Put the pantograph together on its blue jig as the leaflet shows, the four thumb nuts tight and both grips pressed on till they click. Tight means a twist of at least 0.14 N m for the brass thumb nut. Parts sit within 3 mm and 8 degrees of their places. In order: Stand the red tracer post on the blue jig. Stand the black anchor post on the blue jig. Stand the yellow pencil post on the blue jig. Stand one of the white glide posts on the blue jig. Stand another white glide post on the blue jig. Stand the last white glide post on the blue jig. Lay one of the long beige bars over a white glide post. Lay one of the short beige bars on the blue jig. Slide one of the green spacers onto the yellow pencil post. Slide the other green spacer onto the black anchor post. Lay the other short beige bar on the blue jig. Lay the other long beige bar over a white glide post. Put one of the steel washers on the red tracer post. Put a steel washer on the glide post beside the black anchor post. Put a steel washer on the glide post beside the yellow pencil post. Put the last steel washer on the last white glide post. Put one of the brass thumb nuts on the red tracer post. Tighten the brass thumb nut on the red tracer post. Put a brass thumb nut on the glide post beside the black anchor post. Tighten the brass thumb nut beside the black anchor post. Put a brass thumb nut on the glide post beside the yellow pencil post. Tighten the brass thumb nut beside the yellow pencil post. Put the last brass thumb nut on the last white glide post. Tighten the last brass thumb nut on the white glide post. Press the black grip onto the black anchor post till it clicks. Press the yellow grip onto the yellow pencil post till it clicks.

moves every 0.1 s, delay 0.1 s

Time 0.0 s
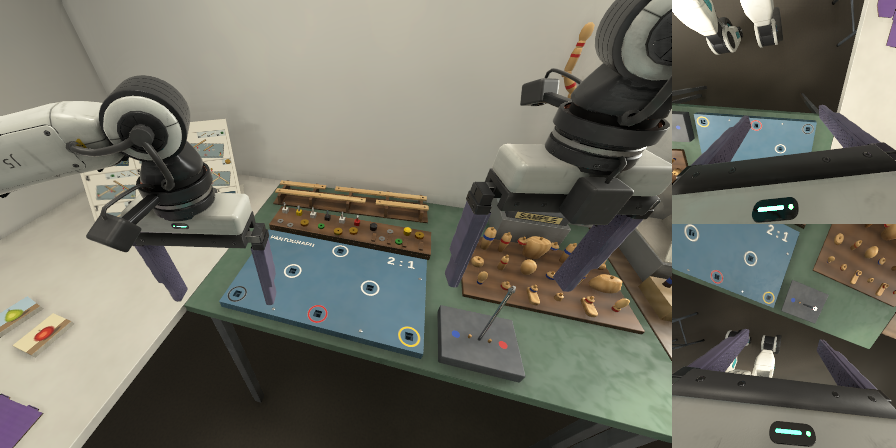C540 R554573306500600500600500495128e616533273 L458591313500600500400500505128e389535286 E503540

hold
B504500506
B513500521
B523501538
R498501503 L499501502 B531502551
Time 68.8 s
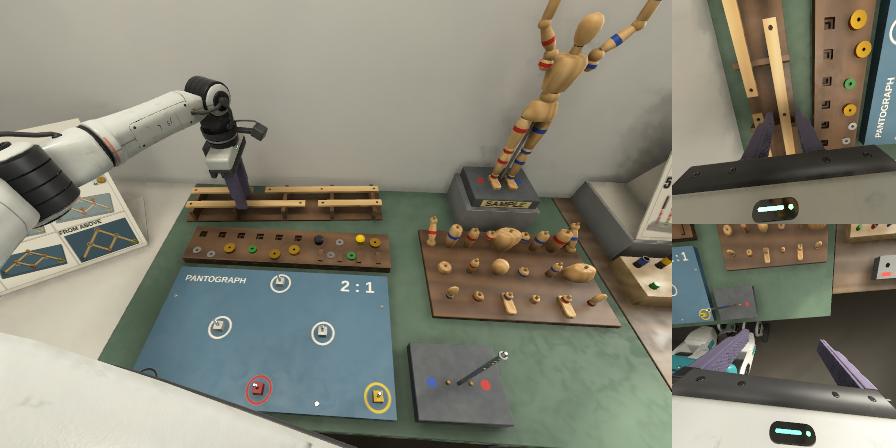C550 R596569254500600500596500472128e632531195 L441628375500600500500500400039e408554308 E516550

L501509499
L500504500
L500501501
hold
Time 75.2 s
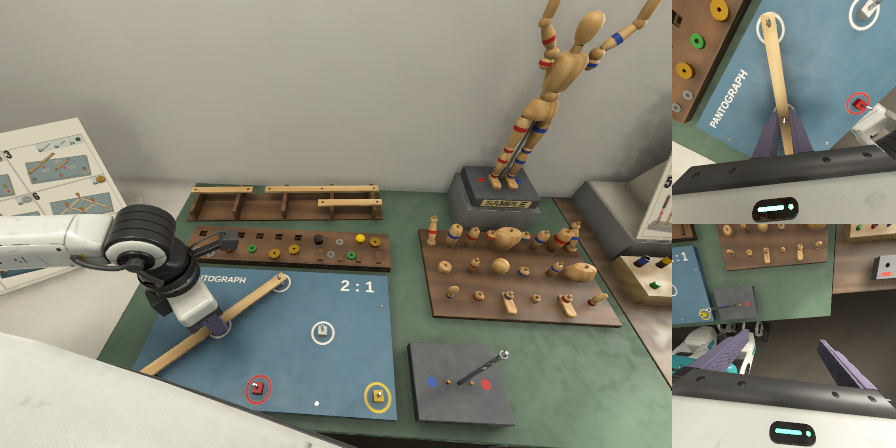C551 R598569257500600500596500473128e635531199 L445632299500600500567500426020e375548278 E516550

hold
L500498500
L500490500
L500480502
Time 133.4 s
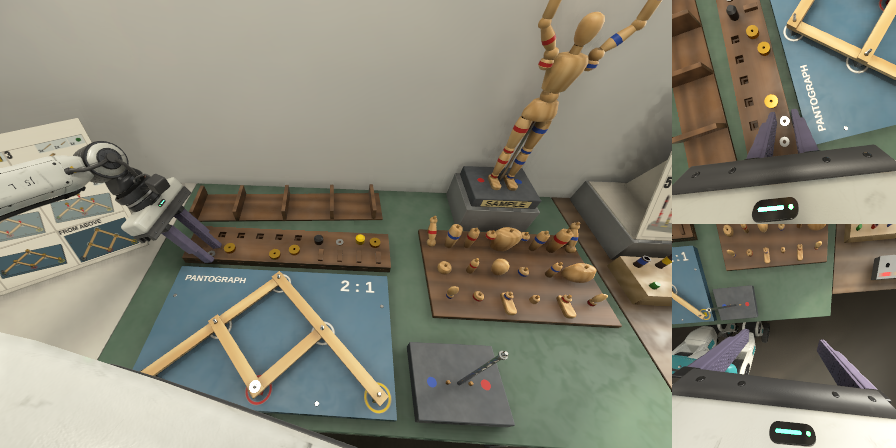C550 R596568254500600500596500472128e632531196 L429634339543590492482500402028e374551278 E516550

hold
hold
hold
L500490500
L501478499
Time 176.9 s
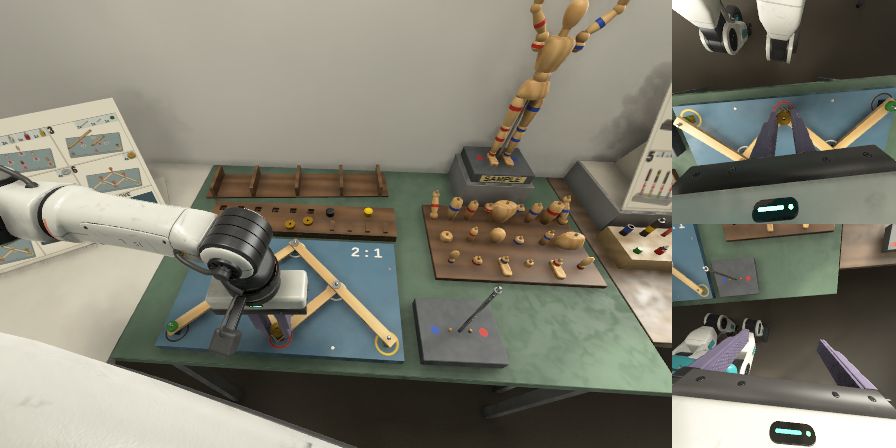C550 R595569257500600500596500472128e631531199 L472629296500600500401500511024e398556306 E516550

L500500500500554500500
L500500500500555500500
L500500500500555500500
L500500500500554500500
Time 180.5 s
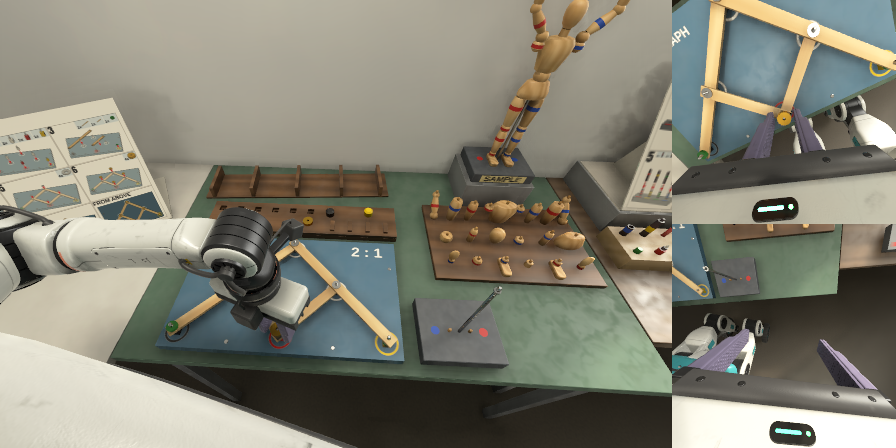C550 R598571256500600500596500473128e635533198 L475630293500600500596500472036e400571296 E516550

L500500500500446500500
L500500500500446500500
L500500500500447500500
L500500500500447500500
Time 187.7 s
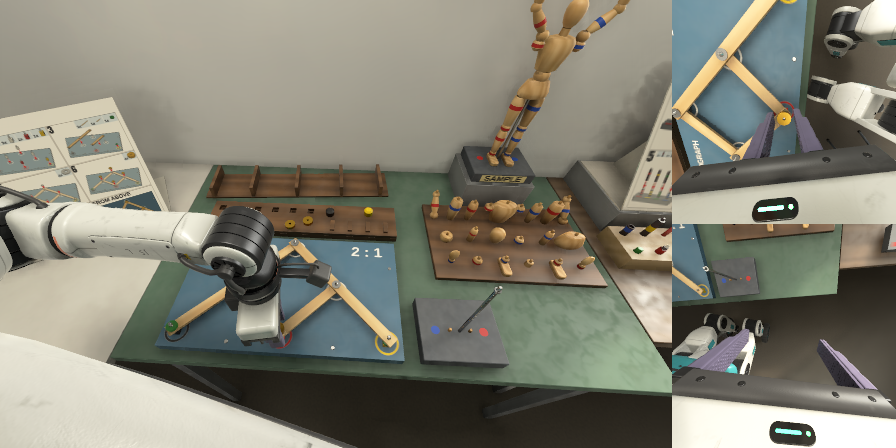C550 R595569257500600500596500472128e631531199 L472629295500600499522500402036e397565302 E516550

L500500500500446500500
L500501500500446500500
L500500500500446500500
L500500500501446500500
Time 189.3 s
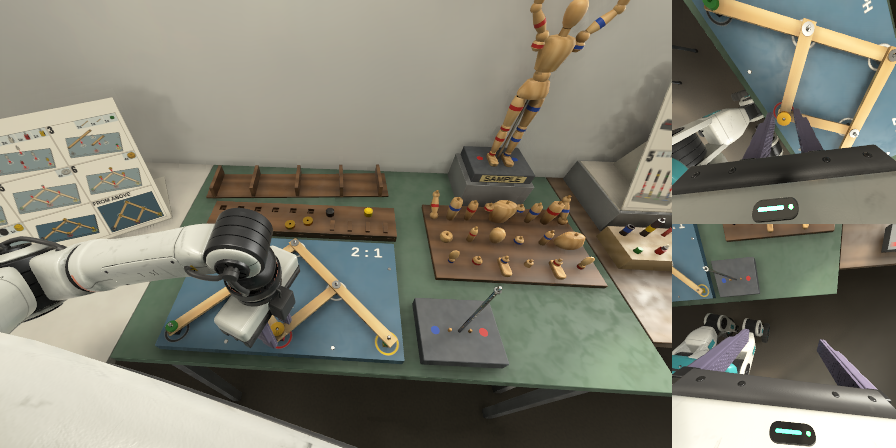C550 R595569257500600500596500472128e631531199 L472629296500600500544500590036e399579294 E516550

hold
hold
hold
L500500500500512500500
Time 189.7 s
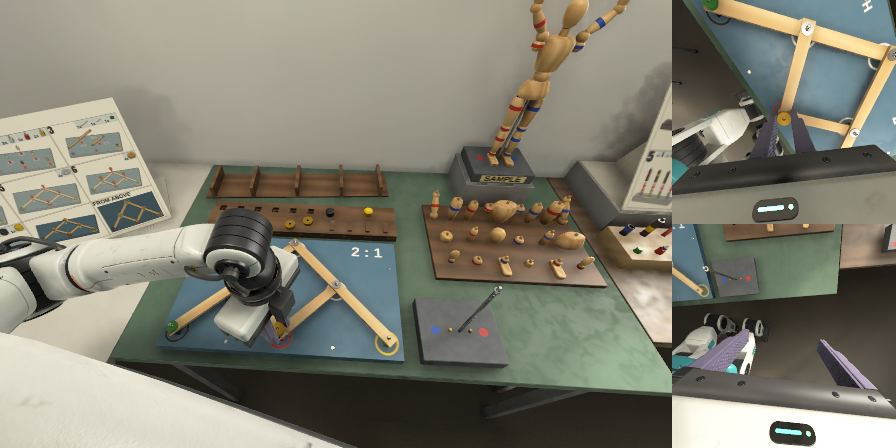C550 R595569257500600500596500472128e631531199 L472629295500600500544500590023e399579294 E516550

L500500500500534500500
L500500500500550500500
L500500500500554500500
L500500500500554500500
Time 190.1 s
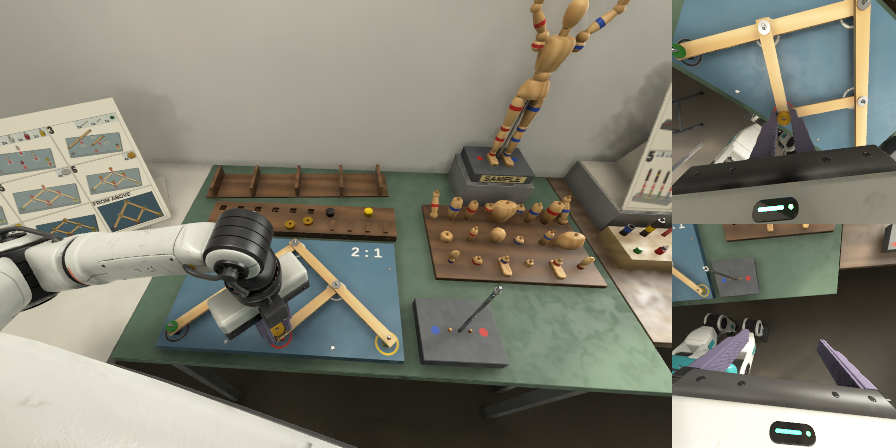C550 R595569257500600500596500472128e631531199 L472629295499600500585500553023e399576296 E516550

L500500500500554500500e497485508
L500500500499555500500
L500500500499555500500
L500500500500554500500
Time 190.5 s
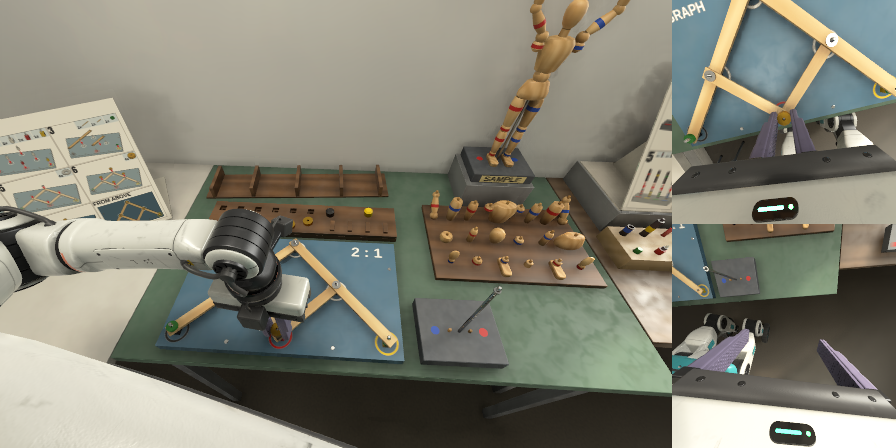C550 R598571256500600500596500473128e635533198 L475631293499600500593500463023e401571297 E516550

L500500500500554500500
L500500500500554500500
L500500500499554500500
L500500500499555500500
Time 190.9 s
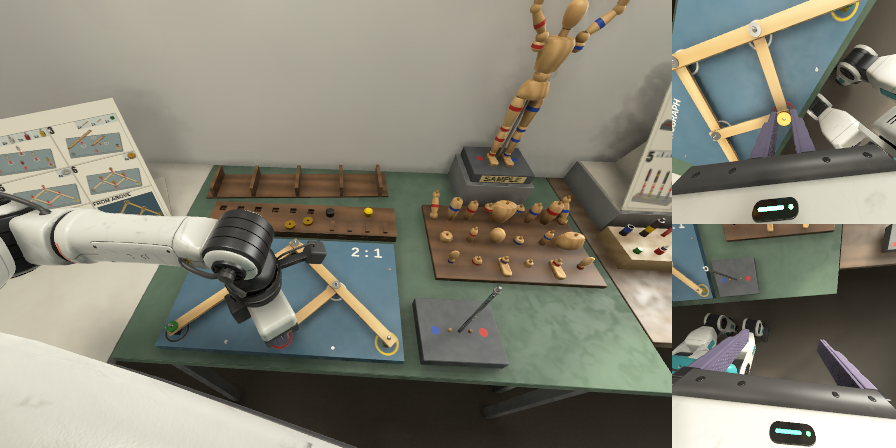C550 R598571256500600500596500473128e635533198 L475631293500600500546501411023e400568298 E516550

L500500500500555500500
L500500500500554500500
L500500500500554500500
L500500500500555500500
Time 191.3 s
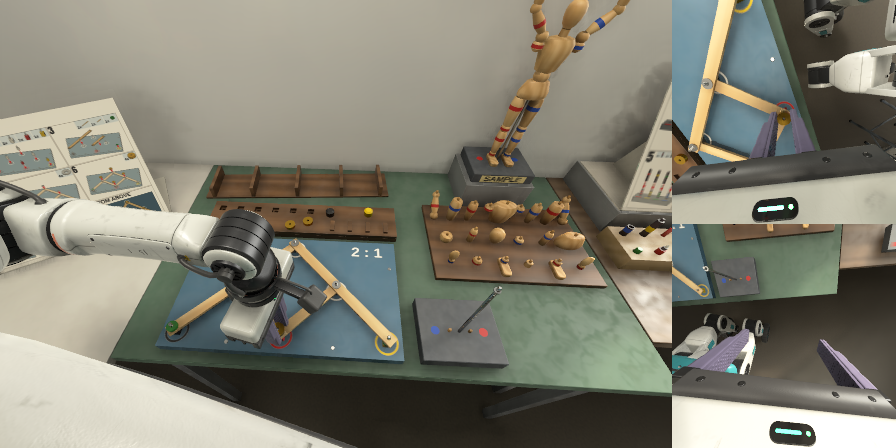C550 R598571256500600500596500473128e635533198 L475631293500600500464500407023e400564300 E516550

L500500500500555500500e501488506
L500500500500554500500
L500500500500554500500
L500500500500555501500
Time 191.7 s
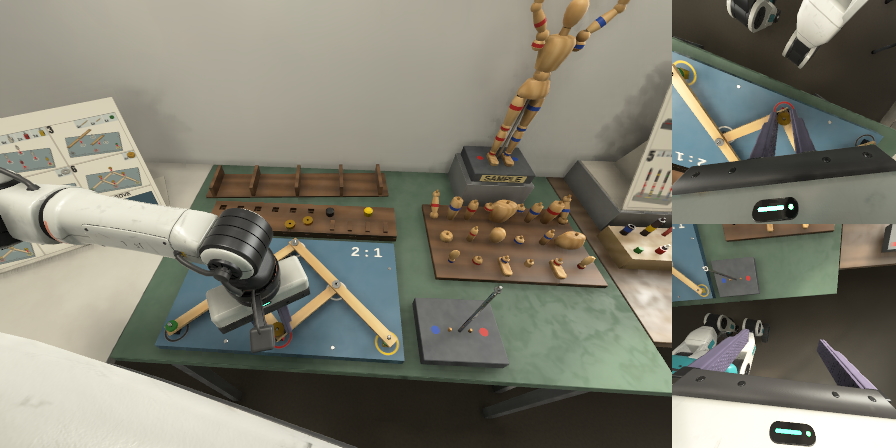C550 R595569257500600500596500472128e631531199 L472629295500600500407500464023e397558305 E516550

L500500500500555501500
L500500500500555500500
L500500500499555500500
L500499500500556500500
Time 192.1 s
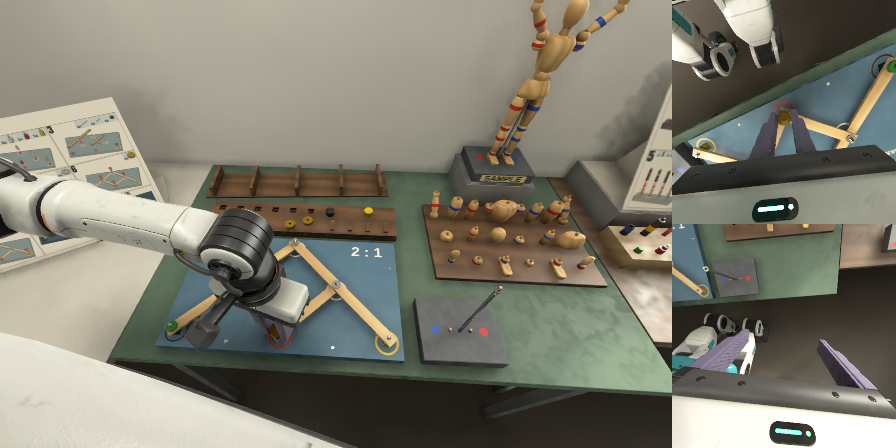C550 R595569257500600500596500472128e631531199 L472629295500600500416500554024e398554307 E516550

L500500500500556500500
L500500500500555500500
L500500500500555500500e503489504
L500500500500543500514
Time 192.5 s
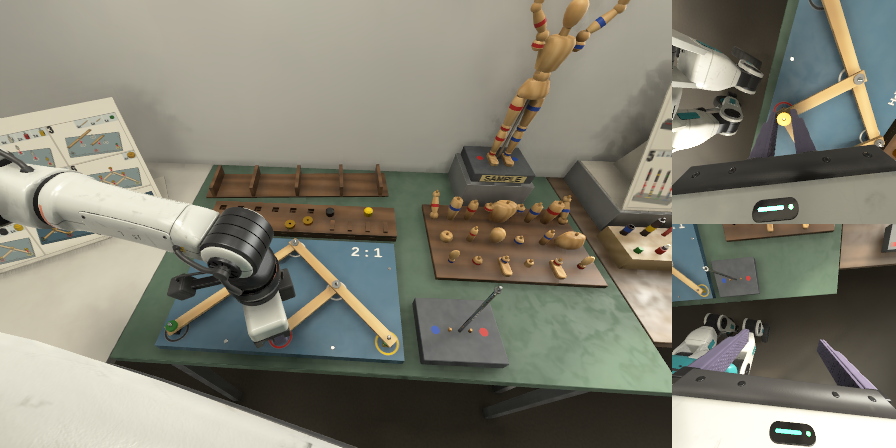C550 R595569257500600500596500472128e631531199 L472629296500600500484500599024e399550308 E516550

L500500500500521500511
hold
hold
hold
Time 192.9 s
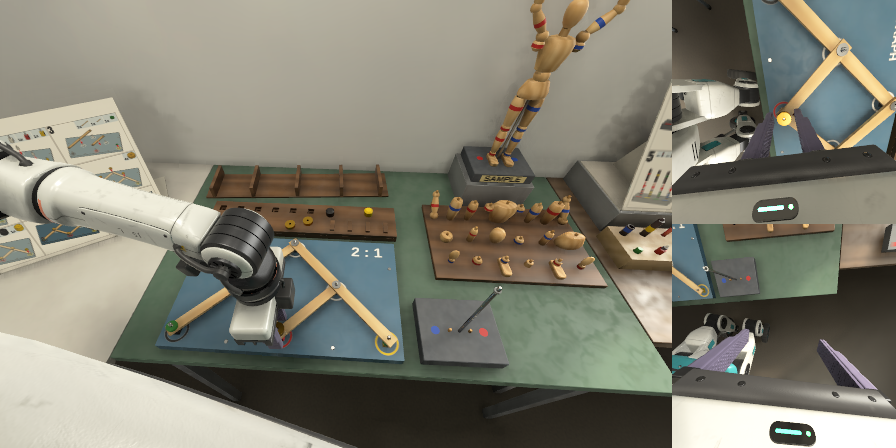C550 R595569257500600500596500472128e631531199 L472629296500600500502500600038e399549308 E516550

hold
L500500500500487500500
L500500500500465500500
L500500500500451500500
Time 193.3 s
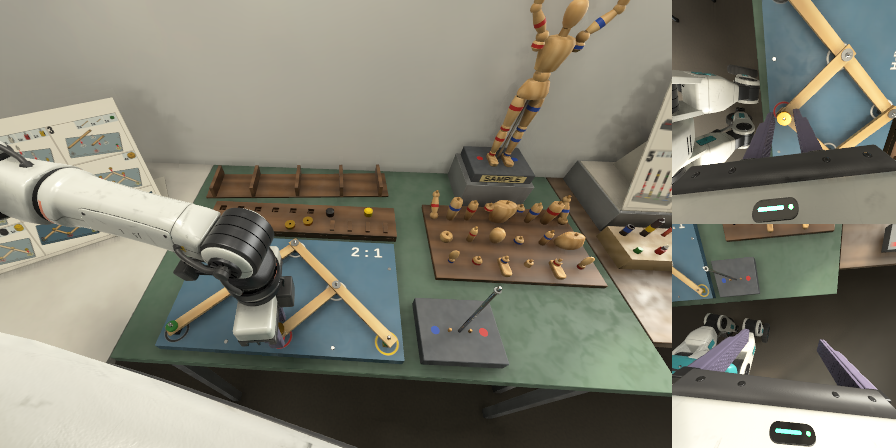C550 R595569257500600500596500472128e631531199 L472629296500600500477500597035e398551308 E516550

L500500500500446501500
L500500500500446501500
L500500500501446500500
L500500500501445500500
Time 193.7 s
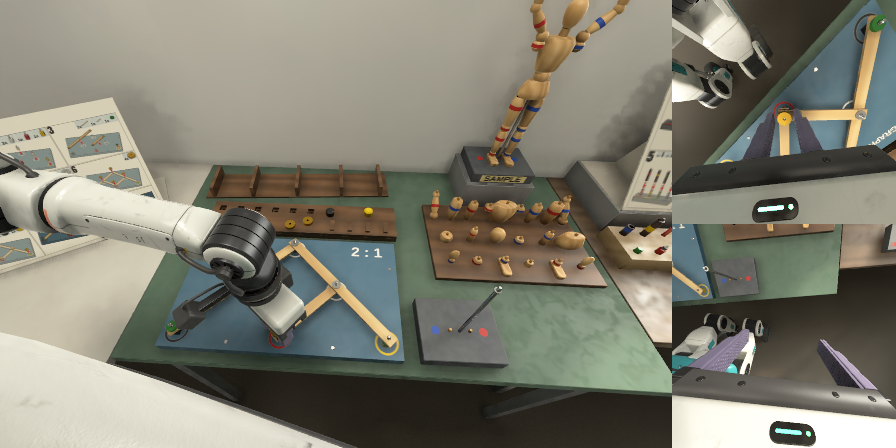C550 R595569257500600500596500472128e631531199 L472629295500600500413500549035e398555307 E516550

L500500500500445500500e498505498
L500500500500446499500
L500500500500446500500
L500500500500458500500
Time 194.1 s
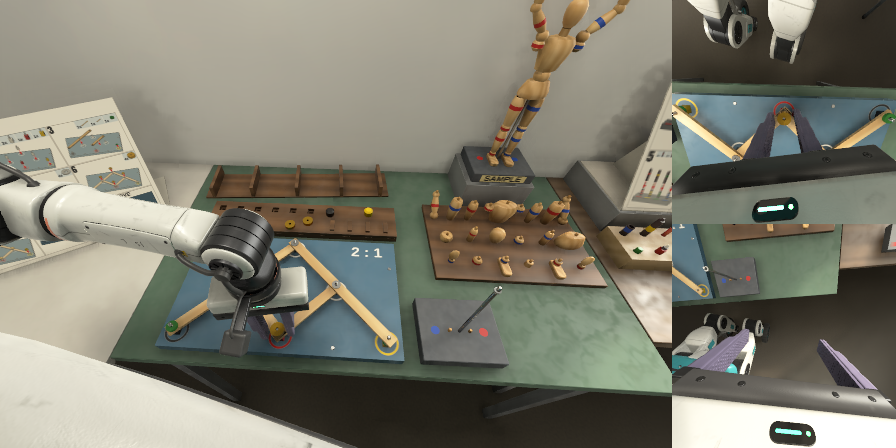C550 R595569257500600500596500472128e631531198 L472629295500600500402500478035e398557306 E516550

L500500500500480500500
hold
hold
L500490500500500499500
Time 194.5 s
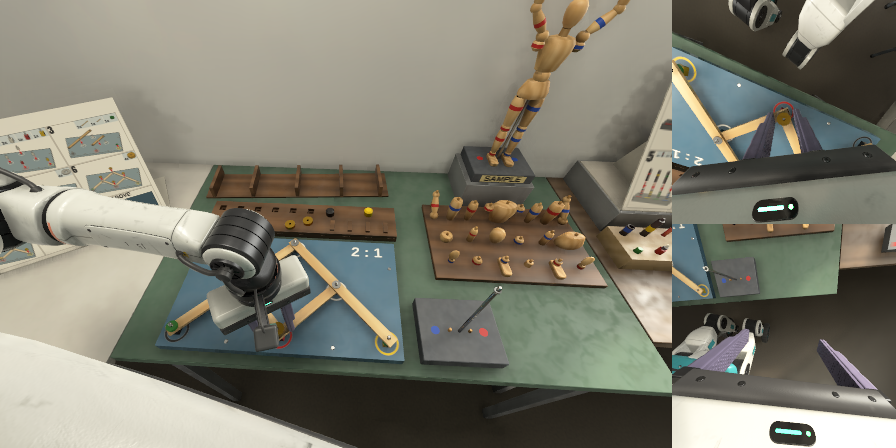C550 R595569257500600500596500472128e631531199 L472629295499600500412500452035e398559305 E516550

L500480503499499499500
L500475514497495499500
L500476527495490498500
L499480538494488496500
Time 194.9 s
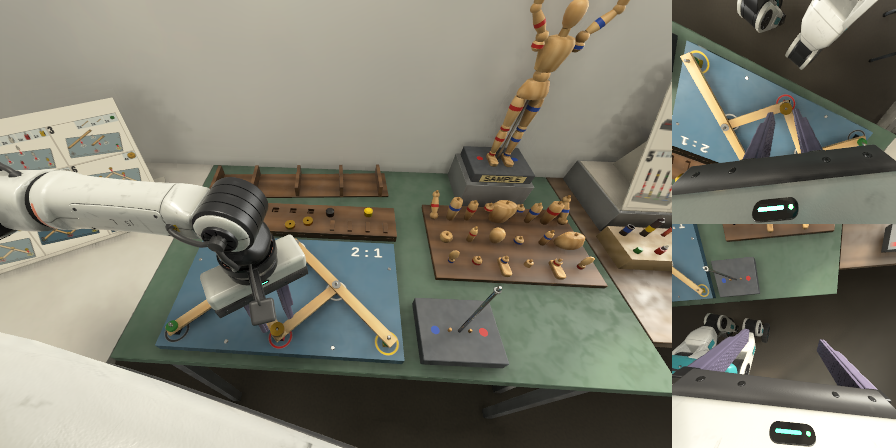C550 R595569257500600500596500472128e631532199 L472621300501600497415500447035e396555305 E516550

L499486545494487495500
L499491549495487495500
L500495550495487495500
L500498550495487495500
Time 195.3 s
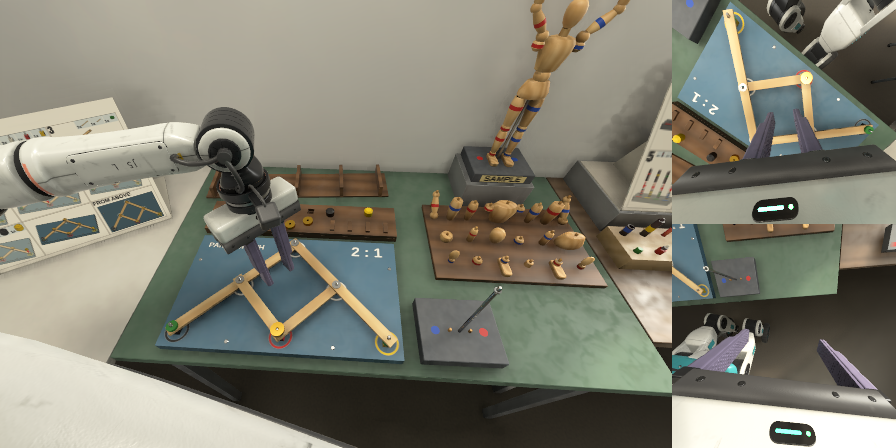C550 R595569257500600500596500472128e631531199 L472615320510599489427500431035e393551304 E516550

L499501550496487495500
L500504550497487494500
L500508550497487494500
L500513549497487494500
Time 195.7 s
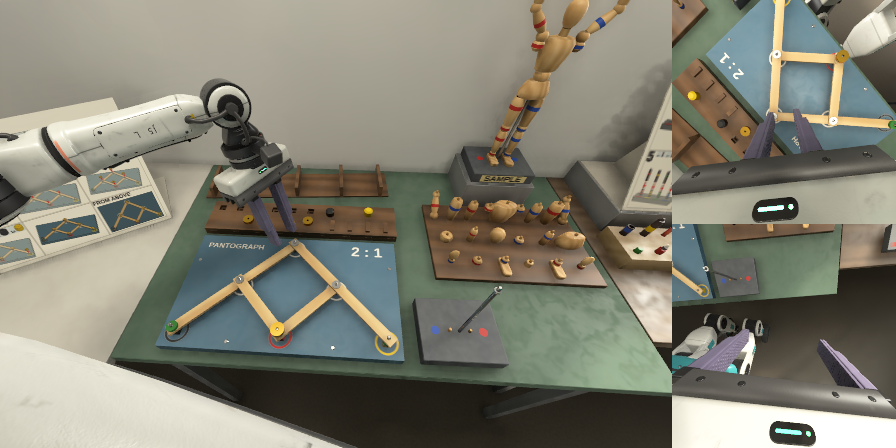C550 R595569257500600500596500472128e631531199 L472616342521596484442499418035e397552307 E516550

L500518546497487494500
L500523536498488495500
L500526524499490496500
L501523512501494498500
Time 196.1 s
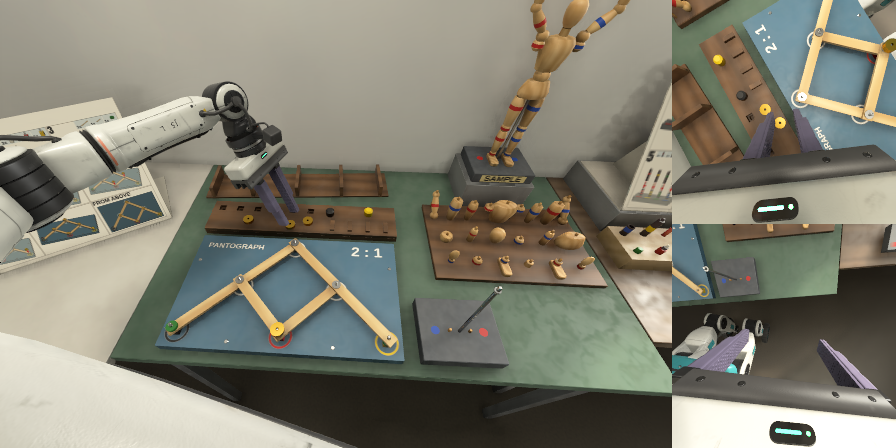C550 R595569257500600500596500472128e631531198 L472624360532593484458499409035e405556310 E516550

L501517504501498499500
L500510500
L500504500
hold
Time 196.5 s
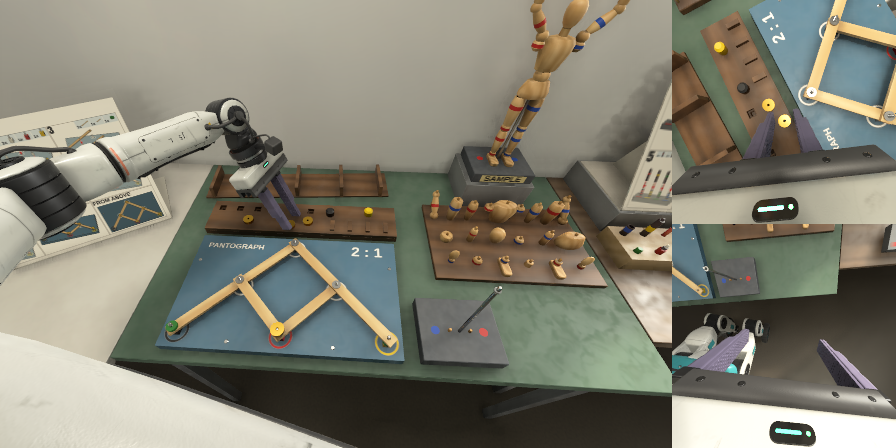C550 R595569257500600500596500472128e631531199 L472630362535593485462500408035e407559310 E516550

L500501499
hold
hold
hold
L500507501
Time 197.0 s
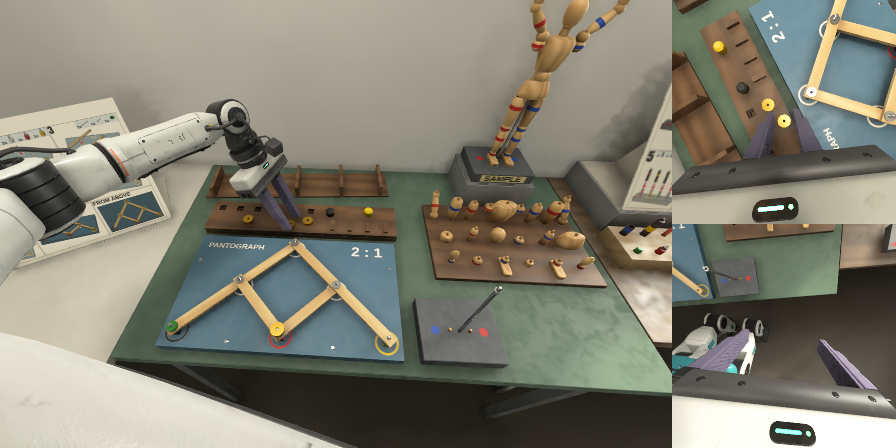C550 R595569257500600500596500472128e631531199 L472630362535593486462500408035e406559310 E516550

L500512501
L500510500
L500505501
hold
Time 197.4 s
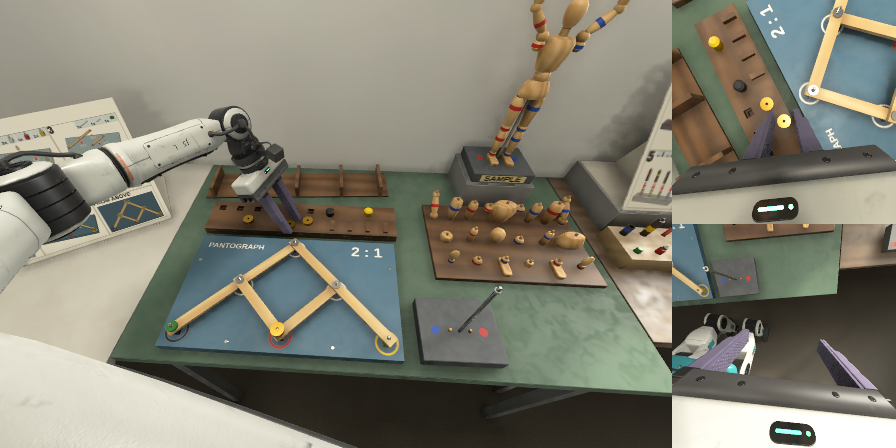C550 R595569257500600500596500472128e631531199 L472634362534593485462500408035e408561310 E516550

hold
L500500500500499500465
hold
hold
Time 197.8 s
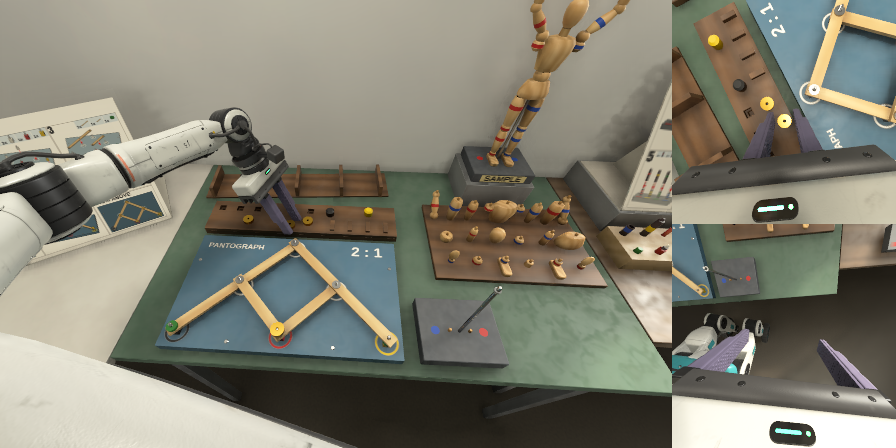C550 R595569257500600500596500472128e631531199 L472634362535593486462500407035e408561310 E516550

hold
hold
hold
hold
hold
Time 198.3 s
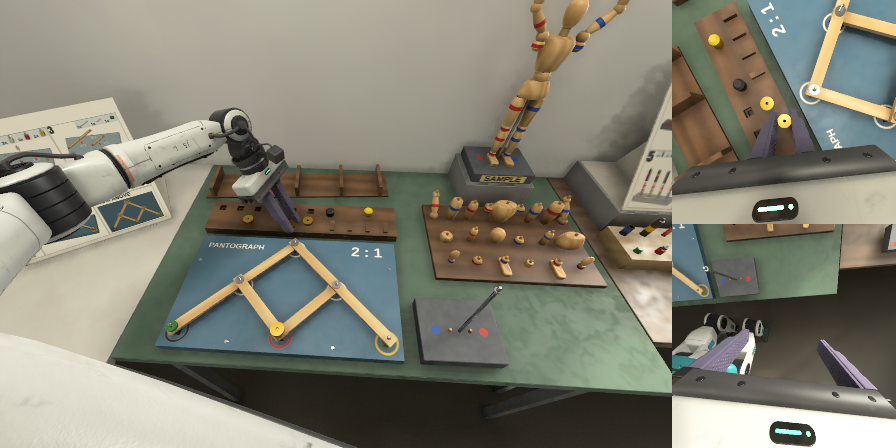C550 R595569257500600500596500472128e631531199 L472634362535593486462500407024e407561310 E516550

L500489500
L499477499
L497467495e487483499
L494463487
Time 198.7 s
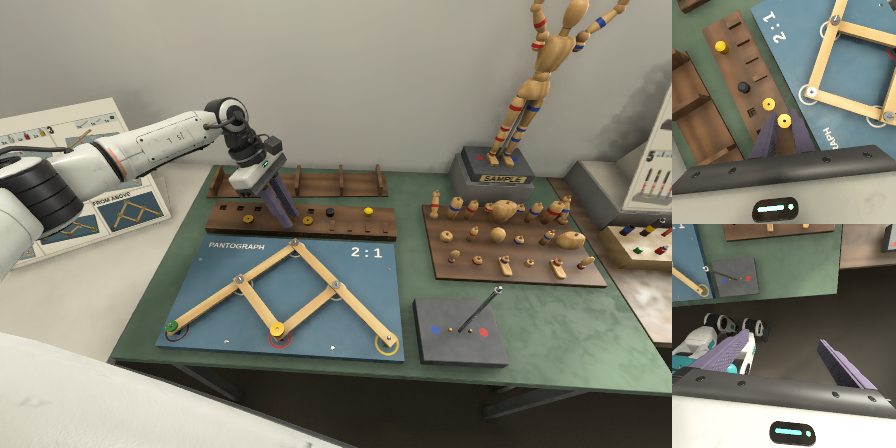C550 R595569257500600500596500472128e631531198 L471628362535593486462500407024e406559310 E516550

L486468473
L479477460
L476487453
L476494451
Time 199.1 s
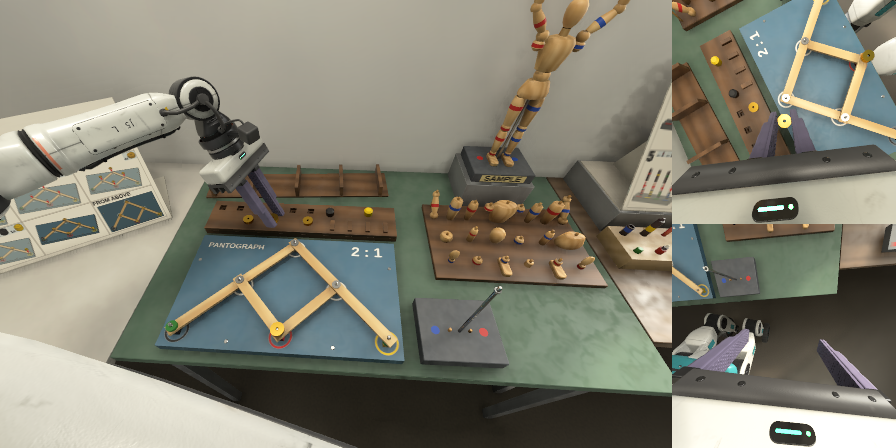C550 R595569257500600500596500472128e631531199 L464615348534593487463501407024e393552304 E516550

L475500451499501500500
L476505453
L480511459
L484516469
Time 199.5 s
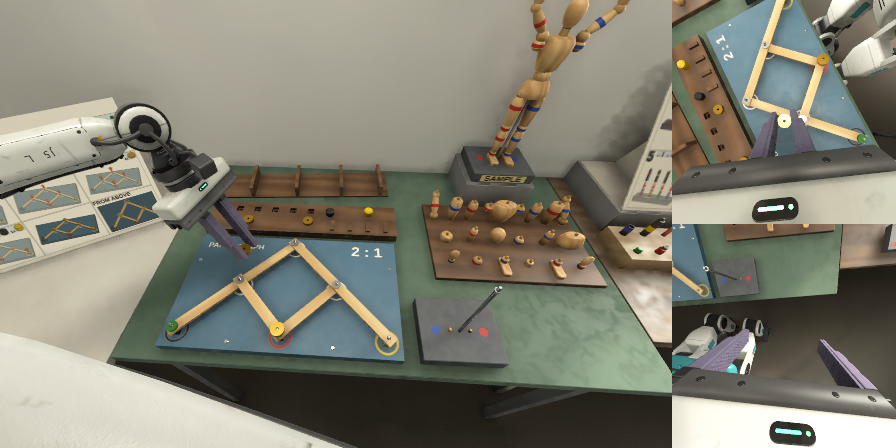C550 R595569257500600500596500472128e631531199 L454616328534593487462501407024e376547288 E516550

L491518483
L497516494
L500510500
L500504501
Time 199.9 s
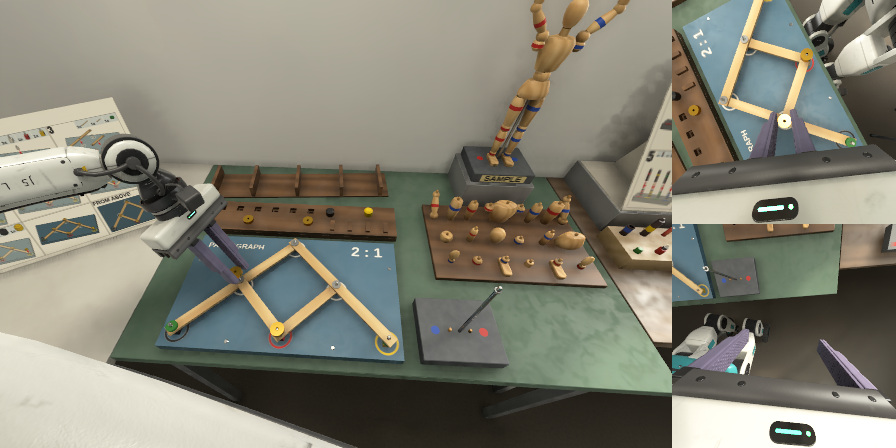C550 R595569257500600500596500472128e631531199 L450623321534593486462500408024e372545282 E516550

hold
hold
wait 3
L499502500
L499504500
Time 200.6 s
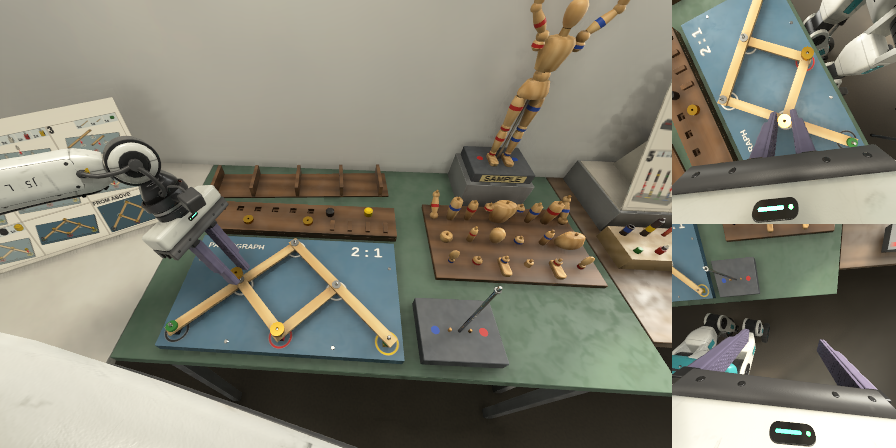C550 R595569257500600500596500472128e631531199 L450623321534593486462500408024e372546282 E516550

L499506500
L500507500
L500506500
L499507500
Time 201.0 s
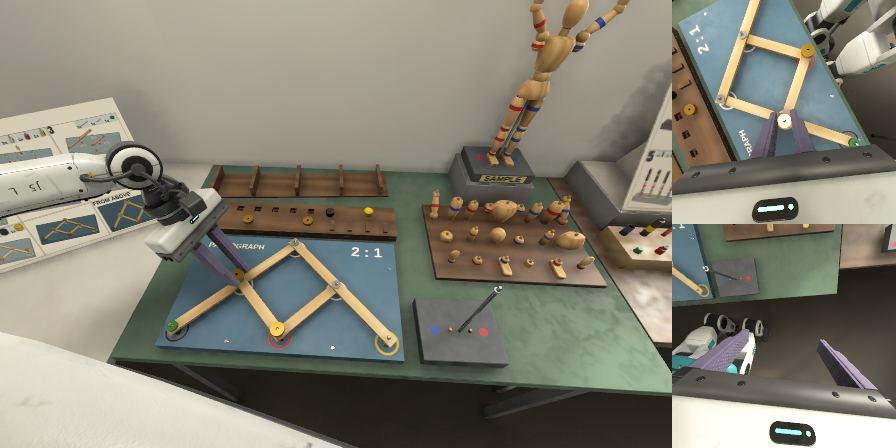C550 R595569257500600500596500472128e631531199 L450625321535593486462500408024e372546282 E516550

hold
hold
hold
L500501500
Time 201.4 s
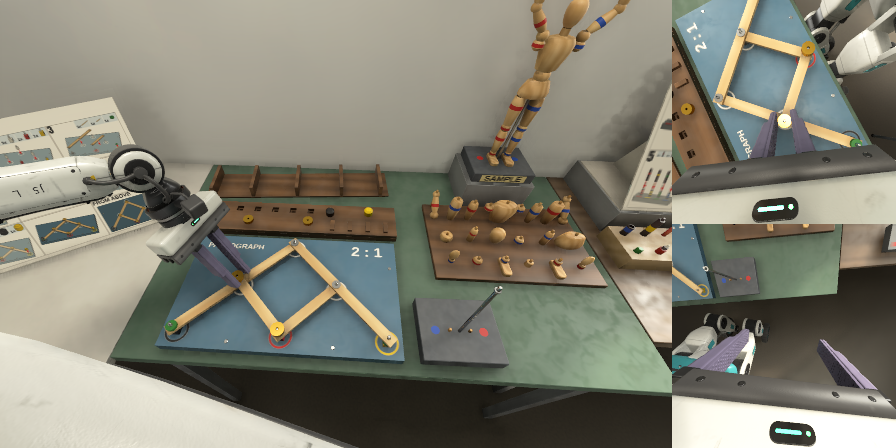C550 R595569257500600500596500472128e631531198 L450627321535593486462500408024e372547282 E516550

L500501500500500500515
L500501500500500500513
hold
hold
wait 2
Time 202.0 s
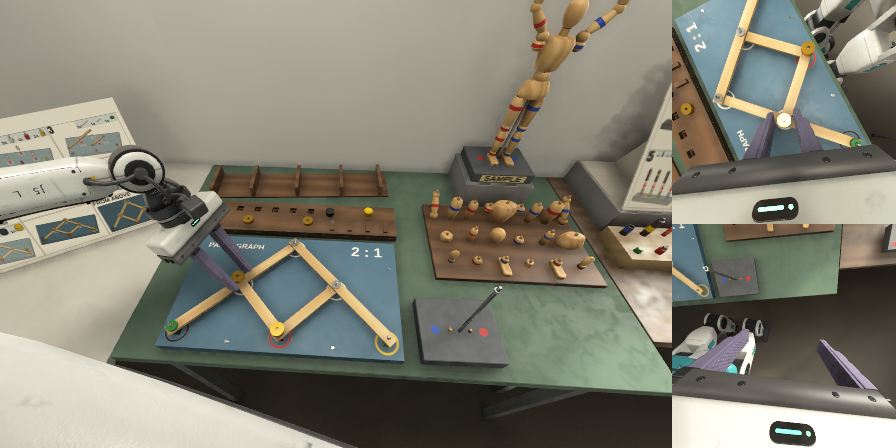C550 R595569257500600500596500472128e631531199 L450627321534593486462500408037e372547282 E516550

L500500500500500501500
L499501500502500507500
L498501500505500513500
L497501501506500515500
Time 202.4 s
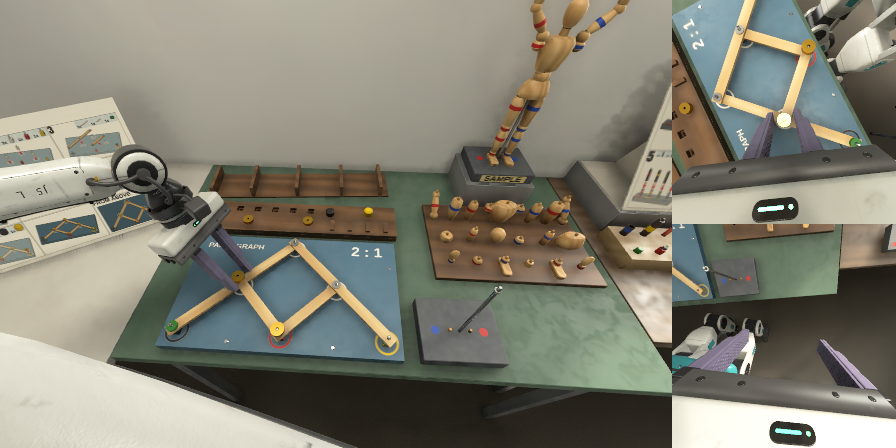C550 R595569257500600500596500472128e631531199 L450627321530594487462500408037e373547283 E516550

L497502502506500515500
L497502502507500515500
L497502501506497515500
L498501500503481510500e510503512
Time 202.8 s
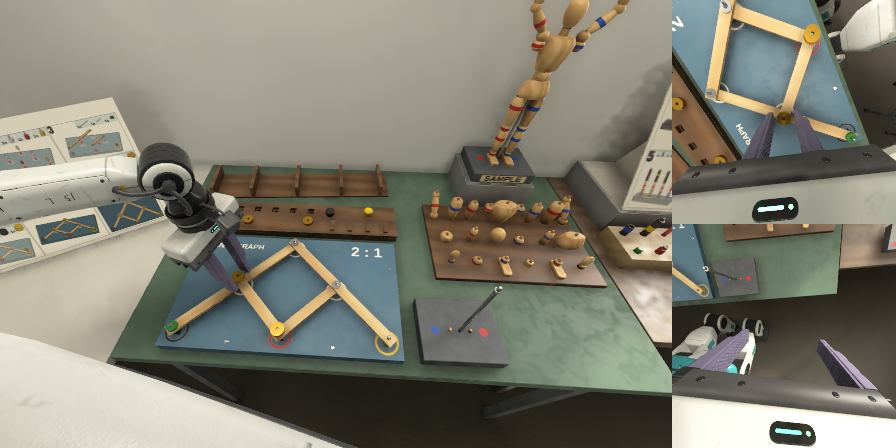C550 R595569257500600500596500472128e631531199 L448628322505600498463500407037e379551291 E516550

L500500501501463503500
L500500500500456500500
L500501500500455500500
L500501500500454500500
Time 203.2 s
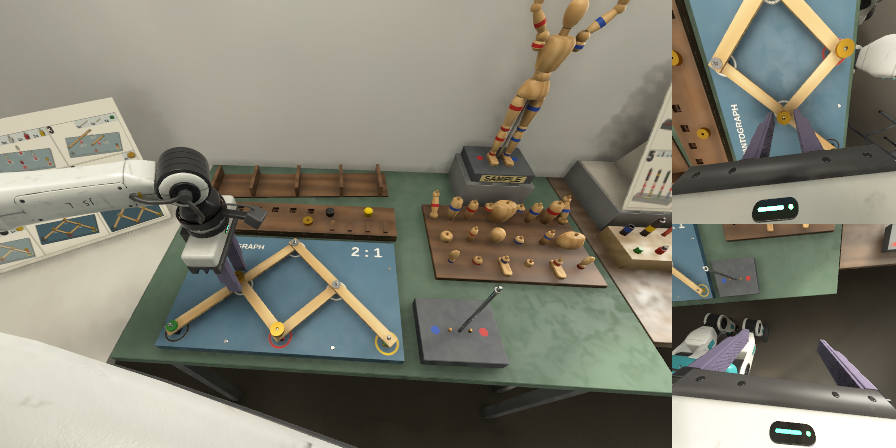C550 R595569257500600500596500472128e631531199 L448628322500600500507500400037e380552292 E516550

L500500500500457500500
L500499500500474500500
L500500500500491499500
hold
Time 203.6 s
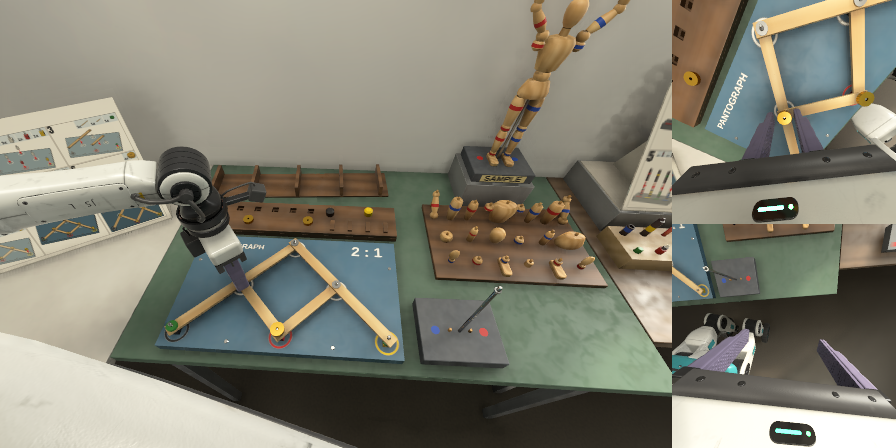C550 R595569257500600500596500472128e631531199 L448628322499600500560500420037e380553292 E516550

hold
L501500500
L501500500500501501463
hold
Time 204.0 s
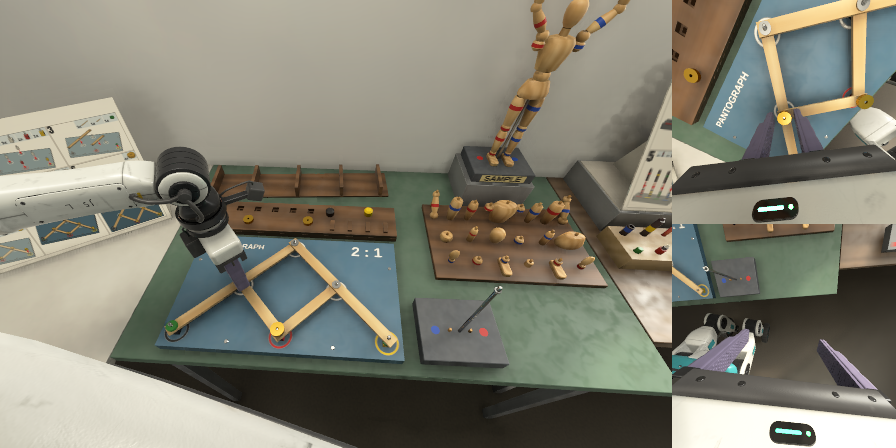C550 R595569257500600500596500472128e631531199 L448628322500600500561500421037e380553292 E516550

L501500500500500500500
hold
L500500500500504500500
L500500500500522500500
